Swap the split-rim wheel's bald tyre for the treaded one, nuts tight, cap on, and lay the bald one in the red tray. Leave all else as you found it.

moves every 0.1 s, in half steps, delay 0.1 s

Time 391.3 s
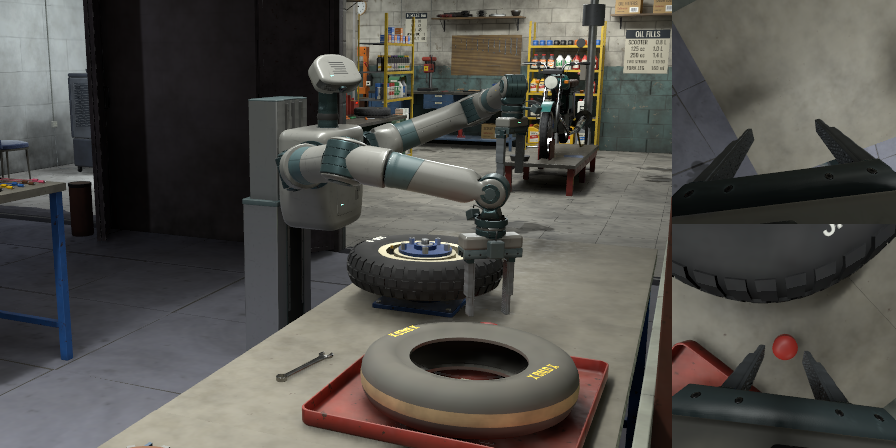C511 R582632671500600500599500516070e504552705 L633584871500600499438499421114e616538952

R502550504
R499546503
R499536503e514516502
R499524503e513510503
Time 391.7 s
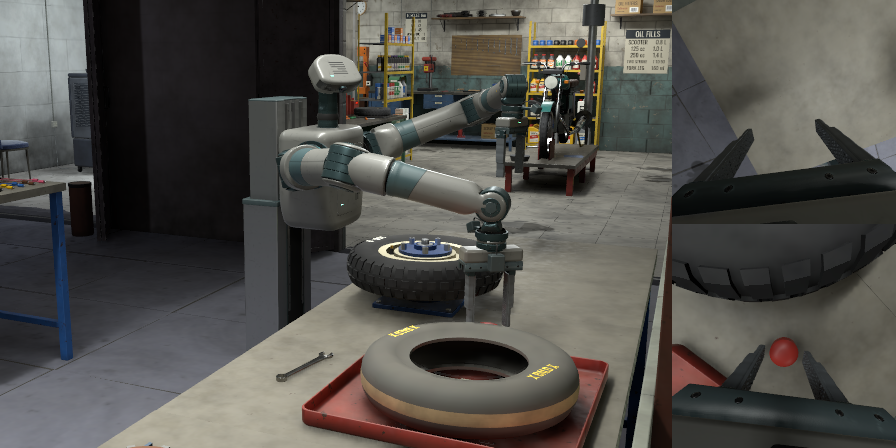C511 R583639672500600500599500516070e505556705 L633584871500600499438499421114e616538952

Re513506503
hold
hold
hold
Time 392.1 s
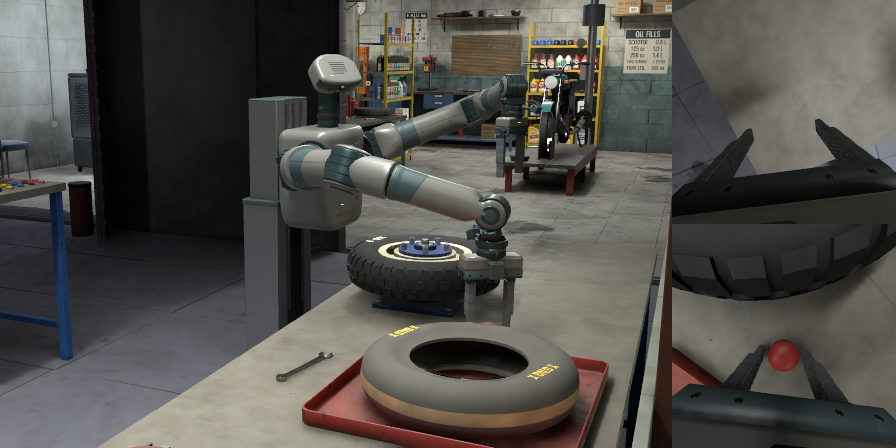C511 R583643672500600500599500516070e506557705 L633584871500600499438499421114e616538952

R498496501500500500460
R498496501500500500460
R498496501500500500460
R499496503500500500490
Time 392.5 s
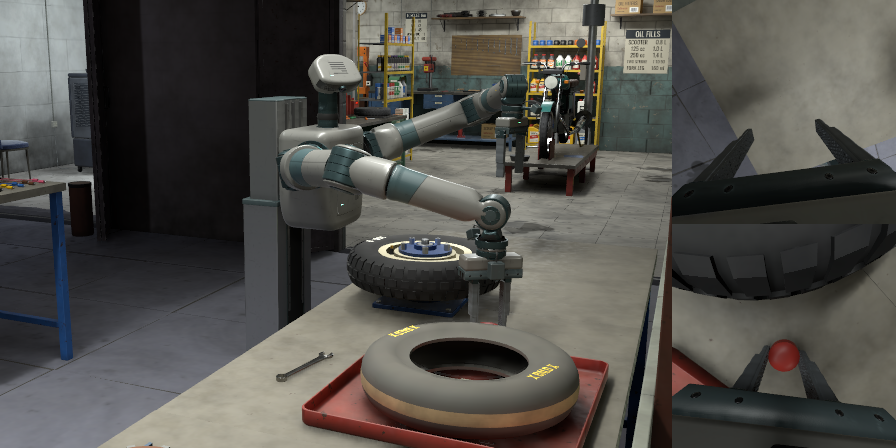C511 R583643672500600500599500516052e506557705 L633584871500600499438499421114e616538952

R499496503500500500490
R499496503500500500490
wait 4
R498474501
R498446501
R499408503
R497382504
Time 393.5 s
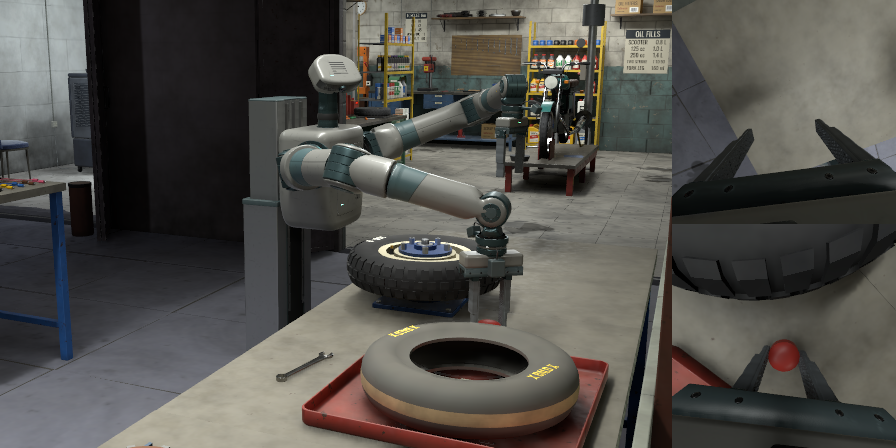C511 R583640672500600500599500516052e505555705 L633584870500600499438499421114e616538952

R497362504
R496354505e505438515
R492352515e502432517
R487356531
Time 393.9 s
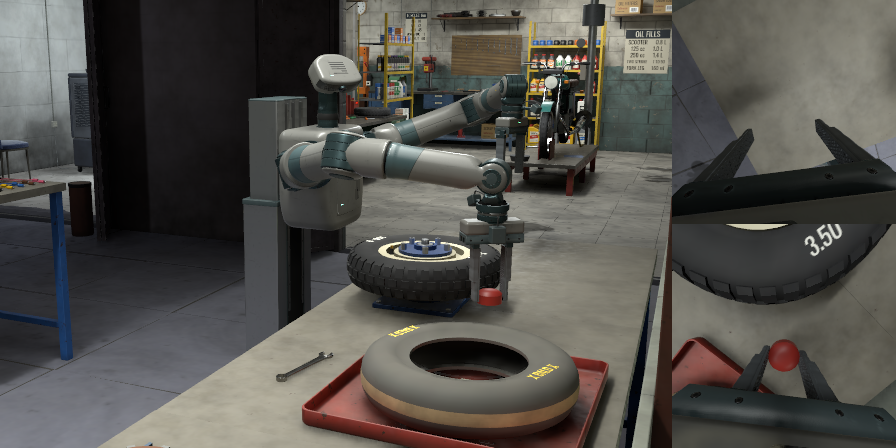C511 R583621672500600500599500516052e504547706 L633584871500600499438499421114e616538952

R472374559
R461398587
R449432611
R443460626
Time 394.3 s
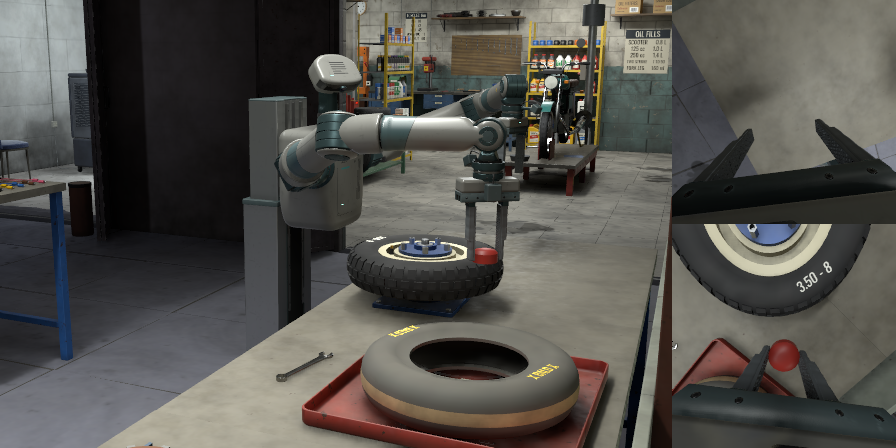C511 R580601679500600499599500516052e498537707 L633584871499600499438499421114e616538952

R438482635
R436494638
R435498641e441496494
R435500641e449494497
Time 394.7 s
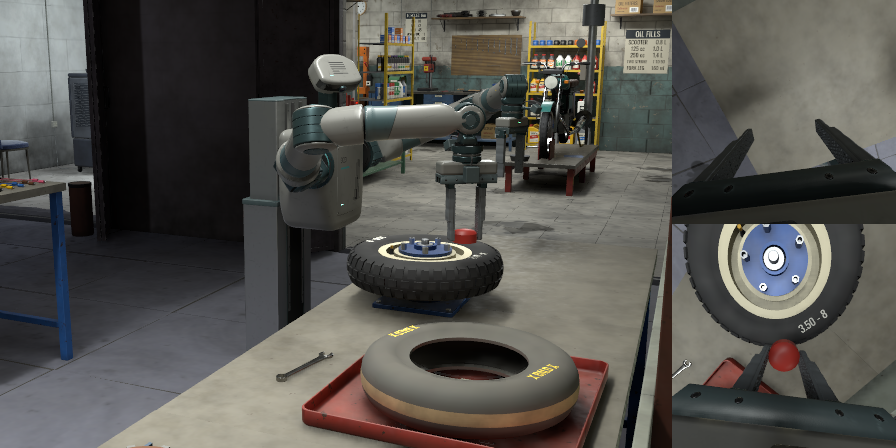C511 R571596699500600499599500516052e486534705 L633584871499600499438499421114e616538952

R435500641e459492498
R437500637e469494500
R443504626e478494500
R451510610e487496500
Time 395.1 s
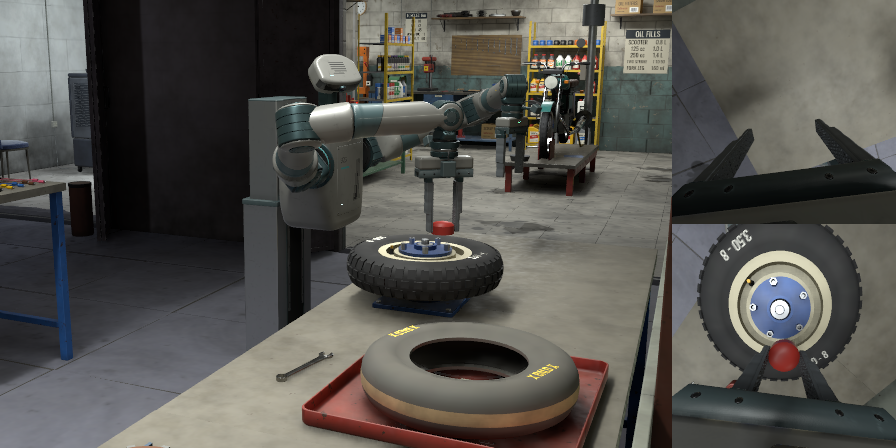C511 R561596720500600499599500517052e477533705 L633584871499600499438499421114e616538952

R464524579e495502498
R476532550
R489528526
hold
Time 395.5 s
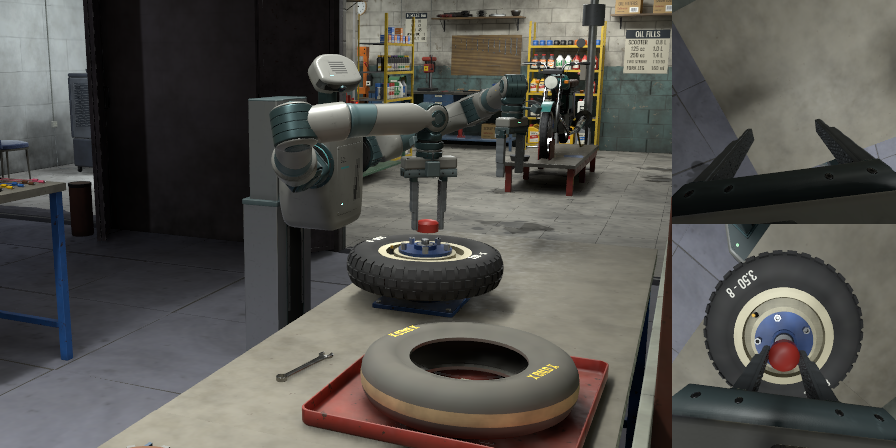C511 R555599734500600499599500516052e475533705 L633584871499600499438499421114e616538952

hold
R497502504
hold
hold
